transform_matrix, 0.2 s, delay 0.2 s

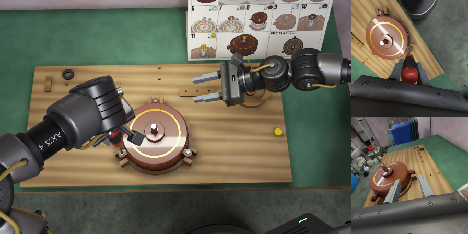R 564 -13 139, 23 89 -39, 97 -26 0, 46. L 467 228 223, 1 0 -100, -40 91 0, 33. Base. Camera 143 167 1088, 35 -10 -93, -27 -96 0
right matrix: 0.100 0.967 0.235 0.564 0.379 -0.255 0.890 -0.013 0.920 0.000 -0.392 0.139; gripper: 0.046
left matrix: -0.915 -0.404 0.007 0.467 -0.404 0.915 0.005 0.228 -0.009 0.001 -1.000 0.223; gripper: 0.033
base: 0.000 0.000 0.000

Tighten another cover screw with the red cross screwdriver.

right matrix: 0.102 0.966 0.236 0.564 0.380 -0.257 0.889 -0.013 0.919 -0.001 -0.393 0.139
left matrix: -0.805 -0.593 0.006 0.467 -0.593 0.805 0.005 0.227 -0.008 0.001 -1.000 0.230; gripper: 0.000
base: 0.000 0.000 -0.001
